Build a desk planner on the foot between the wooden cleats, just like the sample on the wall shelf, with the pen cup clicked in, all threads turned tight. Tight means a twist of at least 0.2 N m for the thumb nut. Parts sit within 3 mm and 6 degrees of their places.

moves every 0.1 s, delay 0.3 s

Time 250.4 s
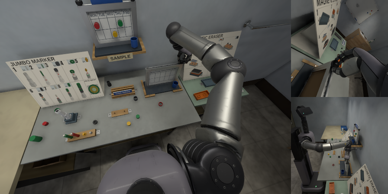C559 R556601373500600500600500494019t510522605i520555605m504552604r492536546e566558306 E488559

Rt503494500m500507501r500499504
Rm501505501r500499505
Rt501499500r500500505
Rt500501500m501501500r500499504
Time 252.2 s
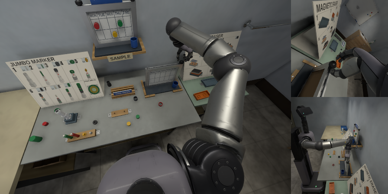C559 R555596373500600500600500499033t513516604i520562605m505562605r492534555e565554305 E488559

R455496482500465500500
R454497482500464500500
R454497482500464500500
R454497482499464500500
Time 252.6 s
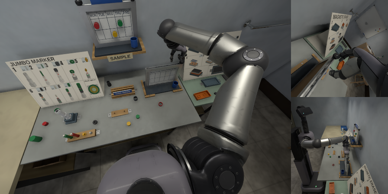C559 R543594368500600500595500531041t513513604i520566605m505567605r492534555e567546302 E488559

R454496482499464500500e505497496
R454496482500464500500e504499498
R454496482500464501500e503500498
R454497482500464501500e501499499
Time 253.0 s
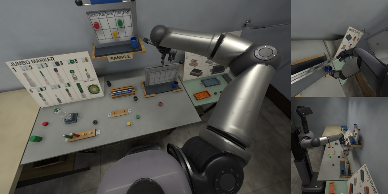C559 R526593362501600500571500570041t513513604i520566605m505567605r492534555e569543299 E488559

R454497482500464500500e499499500
R453498482500464500500e497500502
R453501480500466500500
R451507476500469501500
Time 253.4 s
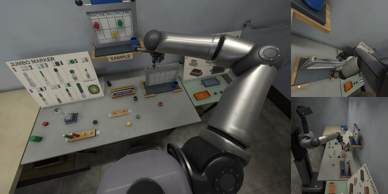C559 R511592357500600500536500593041t513513604i520566605m505567605r492534555e569542299 E488559

R450513472500472501500
R448519468500475500500e481503511
R447523465500477500500e476505513
R446526464500478500500e472506514
